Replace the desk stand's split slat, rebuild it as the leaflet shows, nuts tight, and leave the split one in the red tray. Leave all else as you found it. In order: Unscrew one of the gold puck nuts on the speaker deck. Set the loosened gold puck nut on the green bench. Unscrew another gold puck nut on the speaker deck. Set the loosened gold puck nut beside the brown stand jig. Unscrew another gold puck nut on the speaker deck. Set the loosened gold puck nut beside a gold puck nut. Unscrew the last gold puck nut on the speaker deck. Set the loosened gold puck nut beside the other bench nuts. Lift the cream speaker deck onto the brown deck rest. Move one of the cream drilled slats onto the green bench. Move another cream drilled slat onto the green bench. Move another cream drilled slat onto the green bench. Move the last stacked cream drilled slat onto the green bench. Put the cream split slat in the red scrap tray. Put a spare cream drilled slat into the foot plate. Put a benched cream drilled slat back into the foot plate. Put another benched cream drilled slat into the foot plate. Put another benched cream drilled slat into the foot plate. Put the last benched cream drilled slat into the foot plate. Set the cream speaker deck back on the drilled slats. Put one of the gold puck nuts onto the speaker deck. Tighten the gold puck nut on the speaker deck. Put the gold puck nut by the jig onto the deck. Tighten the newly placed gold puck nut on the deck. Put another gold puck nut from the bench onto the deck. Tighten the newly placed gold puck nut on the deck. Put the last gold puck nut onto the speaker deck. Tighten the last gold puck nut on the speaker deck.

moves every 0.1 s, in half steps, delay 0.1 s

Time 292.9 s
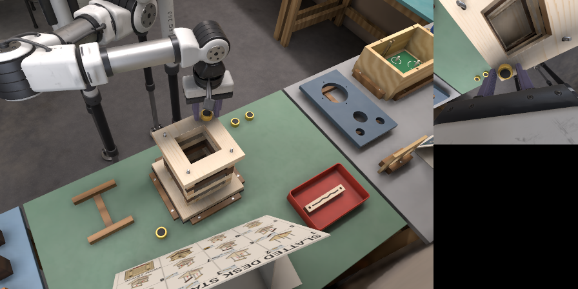C556 R504662379500600500406500465042e416607357

R498500499500378500500e506546490
R500500500500380500500
R502500501500380500500e504524493
R500498500500380500500e503500499
R498500499500380500500
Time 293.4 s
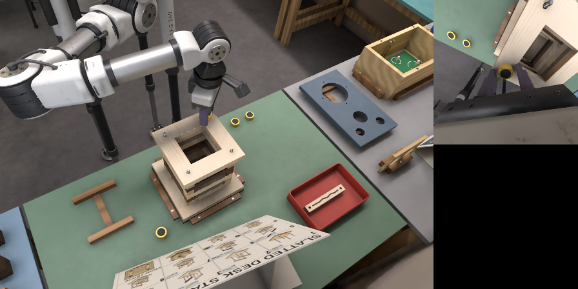C556 R504662379500600500483500401042e418616355

R500500500501380498500e500506500
R502500501501378498500e495496501
R500500500500380500500
R500500500498380499500e499494502
R500500500500380500500e500496500
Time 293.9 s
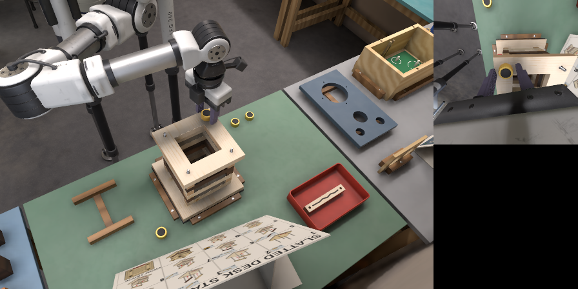C556 R504662379500600500583500444042e418617355

R500500500500378500500e503502499
R499500502500378500500e499494502
R500498500500380500500
R498498499500380500500e503506499
R502500501500380500500e503498499
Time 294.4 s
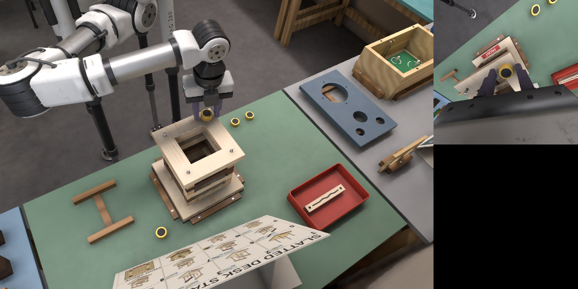C556 R504662379500600500594500533042e418616355

R501500498500380500500e500496500
R500500500500380500500
R500500500500378500500
R500500500500404500500
R500500500500448500500
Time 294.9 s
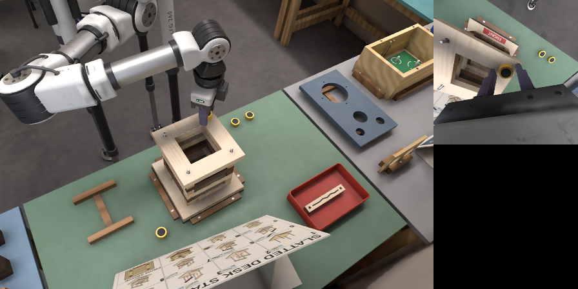C556 R504662379500600500520500598042e419619354

hold
hold
R500500500500500500460
R500500500500500500460
R500500500500500500460
hold
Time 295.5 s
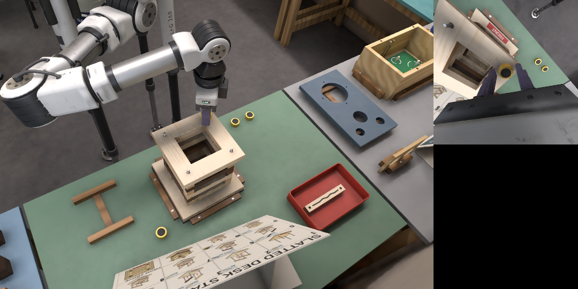C556 R504662379500600500507500600040e419622354

R500500500500500500468
hold
R500500500500526500500
R500500500500570500500
R500500500500604500500
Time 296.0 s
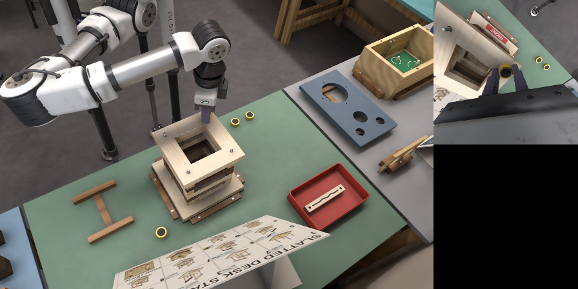C556 R504662379500600500518500598029e419621354

R500500500500618500500
R500500500500620500500
R500500500500622500500
R500500500500622500500
R500500500500620500500
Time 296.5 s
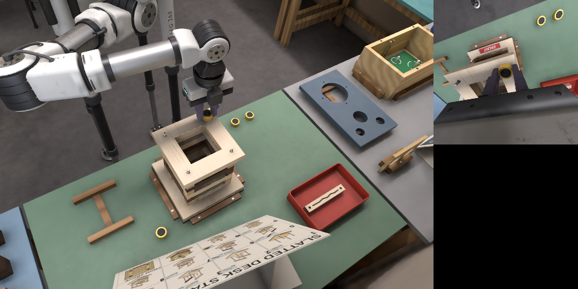C556 R504662379500600500596500527029e416610356

R500500500502620501500
R500500500502620501500
R500500500500622500500
R500500500499622502500
R500500500499620502500e502460513
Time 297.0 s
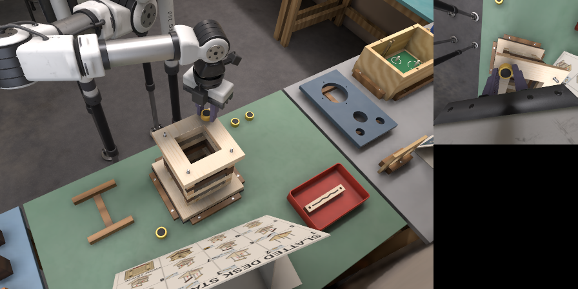C556 R504662379500600500579500439029e415601359

R500500500500620500500e500482507
R500500500502620501500e501486505
R500500500502622501500e500500500
R500500500500620500500e501496503
R500500500500620500500e502510497
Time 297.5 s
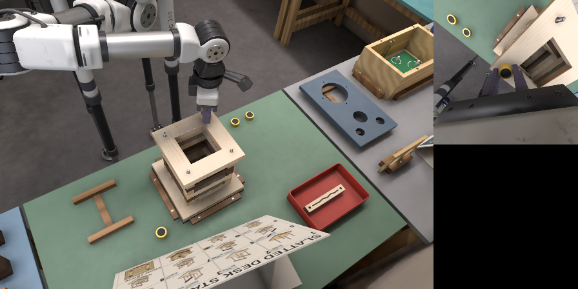C556 R504662379500600500477500403029e415596361

R500500500500620500500e500498500
R500500500500622500500e500510496
R500500500500622500500
R500500500502622501500e503502499
R500500500502620501500e502496501
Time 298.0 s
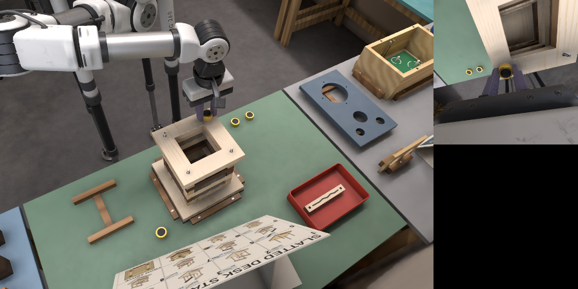C556 R504662379500600500408500461029e415596361

R500500500500620500500e500512496
R500500500500620500500e499498502
R500500500500622500500
R500500500500596500500e502468513
R500500500500552500500
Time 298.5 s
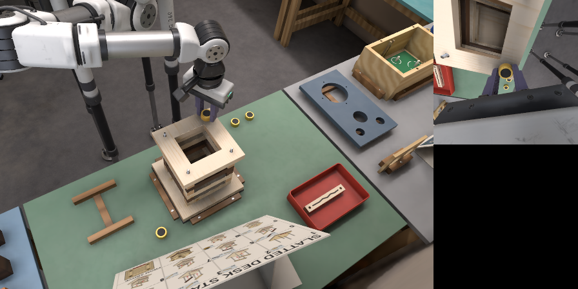C556 R504662379500600500423500564029e415592362

hold
hold
hold
R500500500500500500514
hold
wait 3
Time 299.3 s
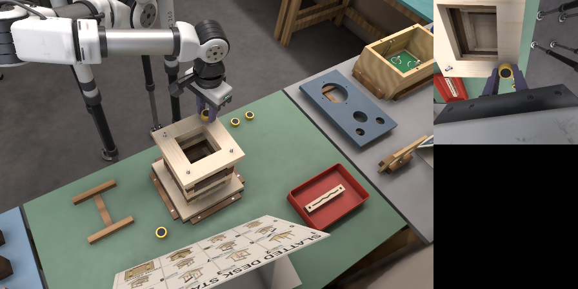C556 R504662379500600500428500569032e415592362

hold
R500500500500474500500
R500500500500430500500
R500500500500396500500
R500500500500382500500
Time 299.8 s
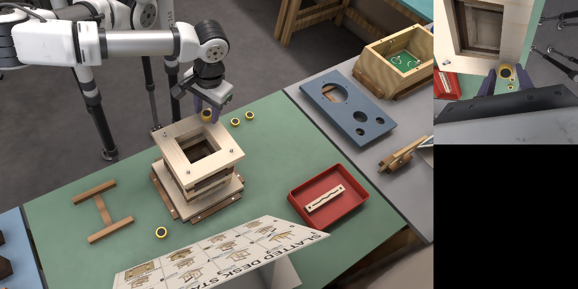C556 R504662379500600500415500553042e415594361

R500500500500380500500e504554482
R500500500500380500500
R500500500500380500500
R501500498498378499500
R500500500498378499500
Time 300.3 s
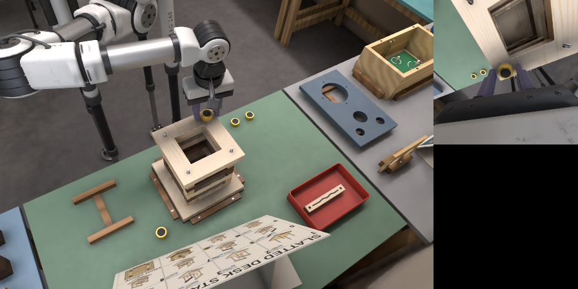C556 R504662379500600501411500455042e416606357

R500502500500380500500
R500500500500380500500
R502500501500380500500
R500500500500380500500e502512497
R500500500500380500500e503502499
